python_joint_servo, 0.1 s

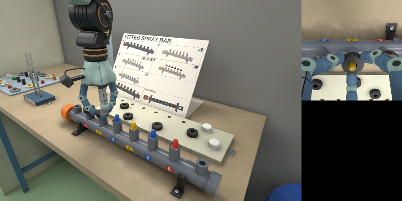R joints -12 21 115 -2 37 -46, 411 92 98, -1 0 -100, 50 87 -1, 29, tips 0 -21 146, 20 11 146, -20 12 146. Torso joints 287. Base. Camera 118 -289 353, 73 52 -43, 58 -81 1
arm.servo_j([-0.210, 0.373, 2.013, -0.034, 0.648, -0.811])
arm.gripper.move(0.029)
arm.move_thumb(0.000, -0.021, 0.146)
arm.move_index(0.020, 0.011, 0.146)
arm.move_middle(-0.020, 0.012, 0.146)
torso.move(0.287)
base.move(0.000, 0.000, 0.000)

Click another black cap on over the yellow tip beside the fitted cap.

arm.servo_j([-0.210, 0.393, 2.016, -0.035, 0.624, -0.810])
arm.gripper.move(0.014)
arm.move_thumb(0.000, -0.011, 0.142)
arm.move_index(0.004, 0.005, 0.139)
arm.move_middle(-0.006, 0.004, 0.139)
